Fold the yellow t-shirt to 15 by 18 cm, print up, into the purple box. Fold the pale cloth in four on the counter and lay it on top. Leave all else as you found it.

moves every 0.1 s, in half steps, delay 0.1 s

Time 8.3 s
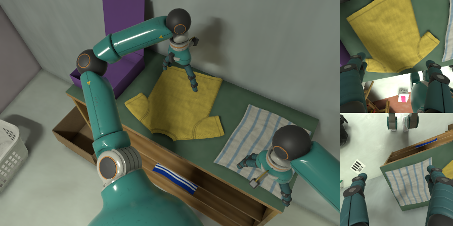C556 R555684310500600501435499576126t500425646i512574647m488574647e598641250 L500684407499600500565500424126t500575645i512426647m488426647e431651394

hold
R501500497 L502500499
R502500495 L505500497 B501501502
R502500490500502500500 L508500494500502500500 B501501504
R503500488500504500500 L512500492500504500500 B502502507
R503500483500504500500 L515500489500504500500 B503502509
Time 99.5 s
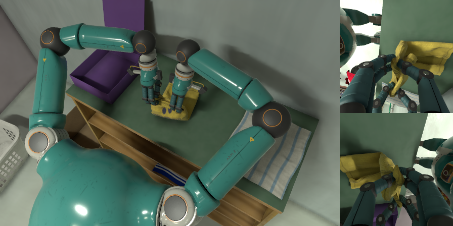C556 R497697386483598486463481409000t500494643i512510646m488507645e557650339 L476698394503598478537519591000t500507643i512490645m488490645e401646416

R509508529490500503500e485506522 L511508528491500505500
R509510529490500503500 L511510528490500503500
R509512529490500503500 L509512529490500503500
R511514528489500504500 L509512529490500503500
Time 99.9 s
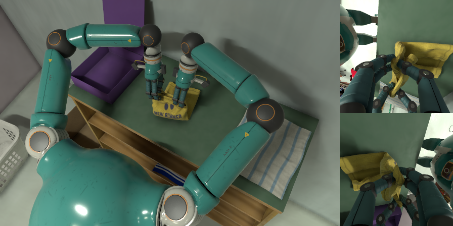C556 R499698392481596479464474411000t500494643i512510646m488507645e553652344 L478700400500596471536527589000t500507643i512490645m488490645e404650417

R511516528490500506500 L511516528489500504500
R510516526491500505500 L510516526490500506500
R509516525490500503500 L509518525491500505500
R507516521490500503500 L508516523492500502500
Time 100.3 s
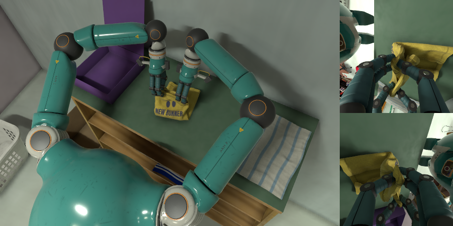C556 R502702397477593472465465413000t500494643i512510646m488507645e550657349 L480703406497593464535535587000t500507643i512490645m488490645e409654418

R506518519492500502500 L507518521490500503500
R508520518492500502500 L506518519490500503500
R507520517492500502500 L507518517493500504500
R506520515492500502500 L504520516493500504500
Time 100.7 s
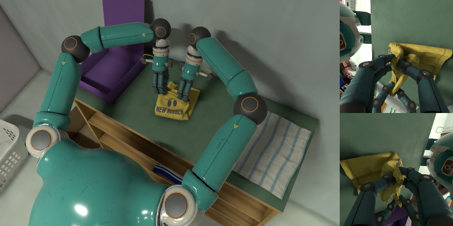C556 R503705401476591466466460415000t500494643i512510646m488507645e548660353 L481706409495591458534541584000t500507643i512490645m488490645e412658419

R505518513493500504500e485510518 L505518513493500504500
R505516513493500504500 L505518513492500502500
R504514511495500503500 L504516511494500501500
R503516510494500501500 L503516510495500503500
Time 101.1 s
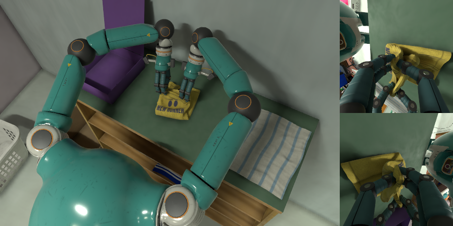C556 R504709404473588461467453418000t500494643i512510646m488507645e544663357 L482710413493588452533547582000t500507643i512490645m488490645e416663419

R504514507 L504512507497500502500
R503512505497500502500 L503510505497500502500
L501506502
hold
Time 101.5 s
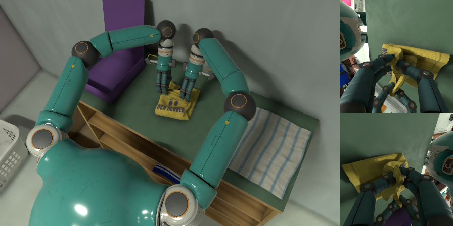C556 R505711406472586458468451419000t500494643i512510646m488507645e543665359 L483713414491586450532550580000t500507643i512490645m488490645e418664419

hold
hold
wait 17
R498496497 L499494498502500499500
R496490493502500499500 L497490495
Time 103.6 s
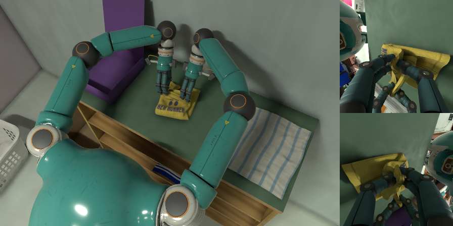C556 R505712406472586458468450419000t500494643i512510646m488507645e543665359 L483713414491586450532550580000t500507643i512490646m488490645e418664419

R496486489505500497500 L495484491503500498500
R496484484505500497500 L495482487505500497500
R495482482505500497500 L495480487505500497500
R492480482506500499500 L494480485506500499500
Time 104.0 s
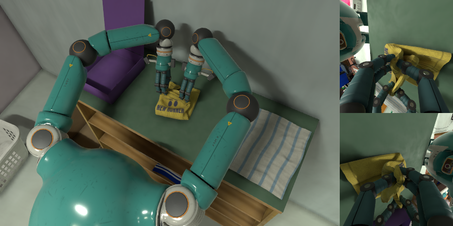C556 R504709403473588461467453418000t500494643i512510646m488507645e546662356 L482710412493588453533547582000t500507643i512490645m488490645e415661419

R491480480508500498500 L493478483508500498500
R492480477507500496500e515476478 L491478480507500496500e479474496
R491482475507498496500e514476476 L490480478507500496500
R490484474507500496500e515480478 L490480478508500498500
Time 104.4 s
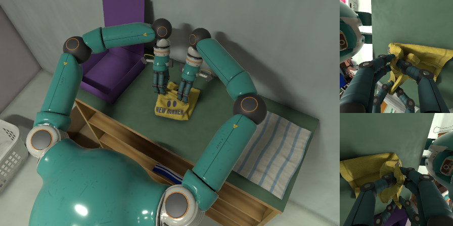C556 R502705399475590465466458416000t500494643i512510646m488507645e548659352 L481706409494590457534542584000t500507643i512490645m488490645e412658419

R489484472508500498500e518480474 L491482475510500497500
R491488471510500497500e518482474 L490484474509500495500
R490492469510500497500 L487488473509500495500
R489494467511500496500 L487490473511500496500
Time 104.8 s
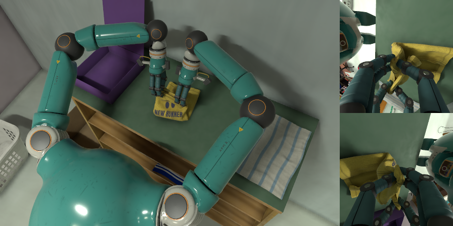C556 R500702393478593471465464413000t500494643i512510646m488507645e552655347 L479702404497593463535536587000t500507643i512490645m488490645e407653418

R488494466513500495500 L488494470513500495500
R487494464513500495500 L489494467513500495500m500508497
R488496466513500495500 L487494468511500496500t500490495i500510496m500509497
R489498467511500496500 L488494470511500496500t500491496i500509497m500508497
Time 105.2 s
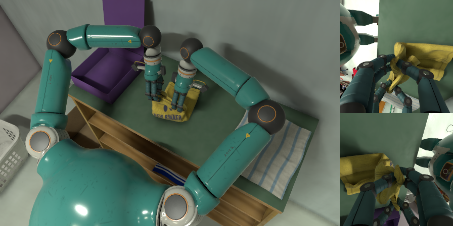C556 R497701385481596481464476410000t500494643i512510646m488507645e557651339 L476700396501596473536525590000t500507643i512490645m488490645e401648416

R490500469510500494500 L489498472511500496500
R492502473509500495500e508484477 L490500474510500494500
R493506474508498498500 L491502475509500495500
R492510477506498499500 L492506477506500499500t500488494i500511495m500510496
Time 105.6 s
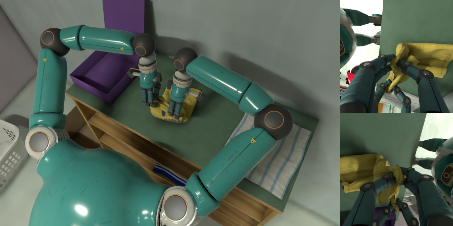C556 R495701379485598489463484408000t500494643i512510646m488507645e559649335 L474700391504598481537516592000t500508643i512491646m488490645e398645415

R494514481505500497500 L494510481506500499500i500510495
R496514484505500497500 L494512485i500511495
R495512487503500498500 L493510488503500498500t500489495i500509496
R497512490502500499500 L496508489503500498500t500486493i500512495m500511495
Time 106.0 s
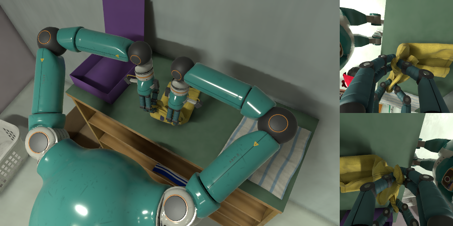C556 R494703376486599493463488408000t500494643i512510646m488507645e560649333 L473702387505599485537512592000t500508643i512491645m488491645e398644415

Lt500483491i500514494m500514494
Lt500481489i500516492m500516492
Lt500482490i500516493m500515493
Lt500487494i500511496m500510496
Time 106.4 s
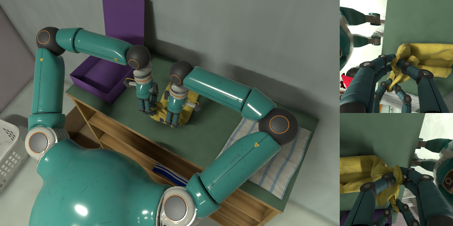C556 R493705375487599494463489408000t500494643i512510646m488507645e560649333 L472703386506599486537511592000t500507643i512491645m488491645e397644414

Lt500491496i500508497m500508497
hold
Lt500490495i500509496
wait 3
R502500503 L500500504498500501500
R504500507498500501500 L503500510
R505500513497500502500 L503500514497500502500
R506500515494500501500 L504500516495500503500
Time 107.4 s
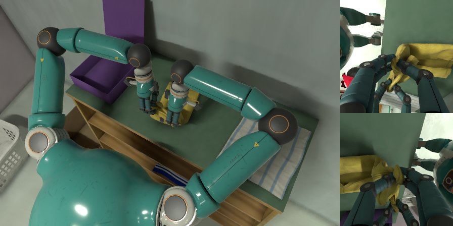C556 R494705376486599493463488408000t500494643i512510646m488507645e560650333 L473703387505599485537512592000t500507644i512491646m488490646e398645415

R507500517494500501500 L506500519493500504500
R508500518493500504500 L507500521492500502500
R509500520493500504500t500510495i500488495m500491496 L508502523492500502500
R510500522492500502500t500513493i500486494m500489495 L508500523493500504500e507502501
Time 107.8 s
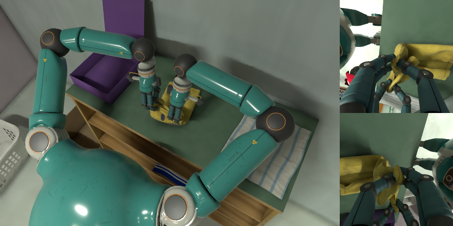C556 R495704380483598487464482409000t500494643i512510646m488507645e559652336 L474703391503598479537518591000t500507644i512491646m488490646e399648416

R509500525492500502500t500512494m500490496 L509500525493500504500e510504501
R509502525492500502500t500509496i500490496m500493497 L510500526493500504500
R512502525490500503500t500512494i500487495m500490496e487504518 L510502526490500503500
R512502525489500504500t500515492i500485493m500488494 L511502528490500503500
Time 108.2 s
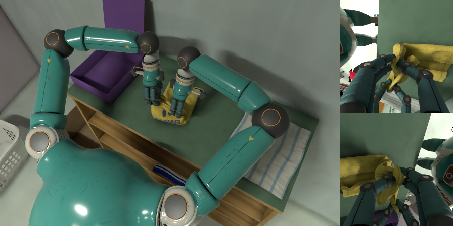C556 R497705385482597482464477410000t500494643i512510646m488507645e558653339 L476703396501597474536524590000t500507644i512491646m488490646e401649417

R511504528490500503500t500510496i500489496m500492497 L509504529490500503500
R511508528490500503500t500511495i500488495m500491496 L509508529490500506500
R511508528489500504500t500514493i500486494m500489495 L511512528490500506500
R513510527490500506500t500517491i500483492m500486493 L511512528490500503500
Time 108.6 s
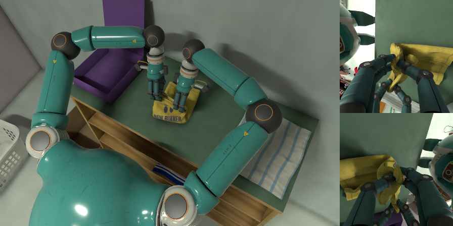C556 R499705390479594474465468412000t500494644i512510647m488507646e555655344 L478704402497594466535533588000t500507644i512491646m488490646e405652418

R512512525491500505500t500519489i500481491m500484492 L510514526490500503500
R511512524490500503500 L510514526489500504500
R509510525490500503500 L508514523491500505500
R508512523490500503500e481508520 L507514521493500504500
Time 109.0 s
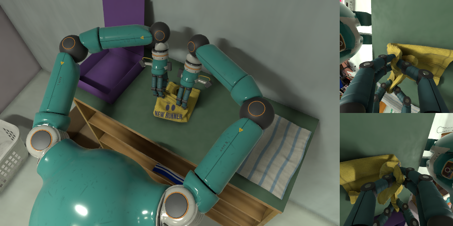C556 R501708396476591467466460415000t500495643i512510647m488506645e552659349 L480707407495591459534541585000t500507644i512491646m488490646e410657419

R508514518492500502500t500512494i500486494m500489495 L506516519493500504500
R508512518494500501500t500509495i500489495m500492496 L508516518494500501500
R510514517494500501500 L507516517494500501500
R507514517495500503500 L506516515495498503500
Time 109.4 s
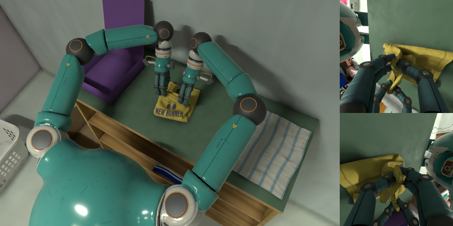C556 R503711401474588461467454418000t500495643i512510647m488507645e548662354 L482711412493588454533546582000t500507643i512491646m488490646e415661419

R505514513497500502500 L505514513495500503500
R504512511497500502500 L504512511497500502500
R505510509497500502500 L503512510497500502500
R504508507 L502510508
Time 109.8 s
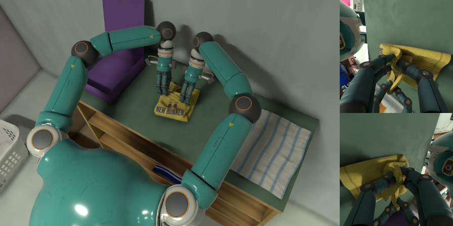C556 R504713403472587459468451419000t500494643i512510647m488506645e546665356 L483713414492587451532549581000t500507643i512491646m488490646e417664419

R503504505497500499500 L502506503498500501500
R501502502
hold
hold
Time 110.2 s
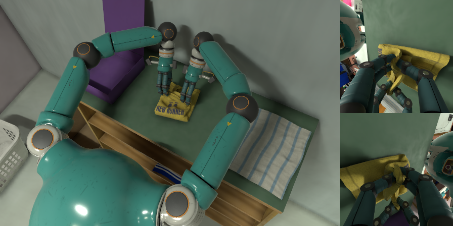C556 R505714404472586457468450420000t500494643i512510647m488507645e545666358 L483715415491586450532550580000t500507643i512491646m488490646e419665419

hold
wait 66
R502500503 L500500504
R503502505 L501502506
R505504509 L502504508
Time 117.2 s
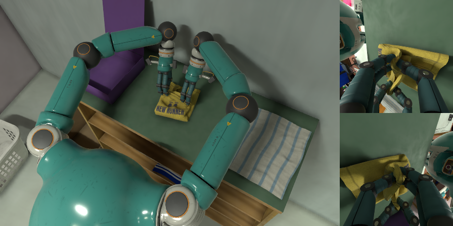C556 R505714404472586458468450420000t500494643i512510647m488507645e545666358 L483714415491586450532550580000t500507643i512491646m488490646e419665419

R506504510 L503504510
R505504513 L504504511
R505504513 L505504513
R504504511 L505504513
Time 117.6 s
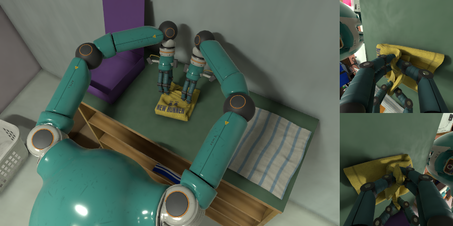C556 R506715407472586458468450420000t500494643i512510647m488507645e542667360 L484715417491586450532550580000t500507643i512491646m488490646e421666419

R506504510 L504506511
R506502510 L503504510
R504502507 L502502508
R502502503
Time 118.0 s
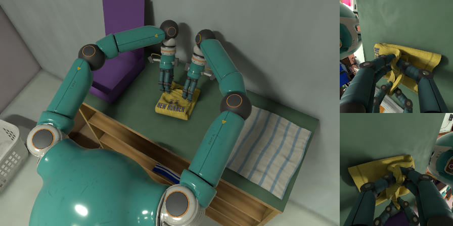C556 R507715409472586458468450420000t500494643i512510647m488507645e540668361 L485716420491586450532550580000t500507643i512491646m488490646e423667418

hold
hold
hold
R500500500504500500500t500509496m500492497 L498500501502500499500
R501498502t500503498i500494497m500498498 L499500503505500497500t500497498i500504498m500504498
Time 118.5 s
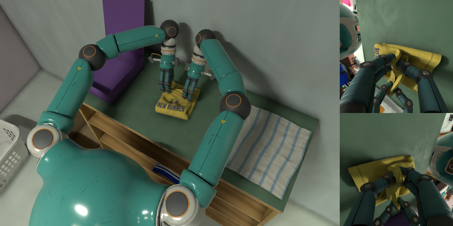C556 R507716409472587459468451419000t500494643i512510647m488507645e541668361 L485716420491586450532550581000t500507643i512491646m488490646e422667418

R501498502506500499500t500491501i500505499m500508500 L501500502507500496500t500508501i500494500m500494500
R499500503507500496500t500483502i500512500m500515501 L501500502507500496500t500516502i500487501m500488501
R501500502509500495500t500482502i500513500m500516502 L502498503507500496500t500516502i500487501m500487501
R502500503510500497500t500487501i500511500m500511501e508486493 L502498503507500496500t500512501i500490501
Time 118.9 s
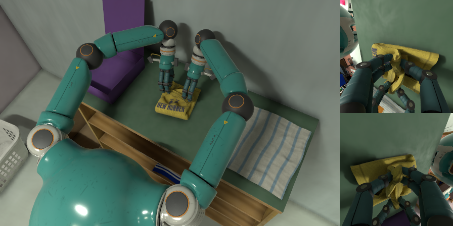C556 R507715410474589463467456417021t500480645i512519646m488518646e542667359 L485716420494589455534544583023t500521645i512481647m488481647e420666419

R502500503510500497500t500495500i500505500 L501500502510500497500t500504500i500496500m500496500
R499500503510500497500i500501500 L501500502510500497500
R501498502510500497500t500501500 L501500502510500497500t500499500
R502498503510500497500 L502500503509500495500
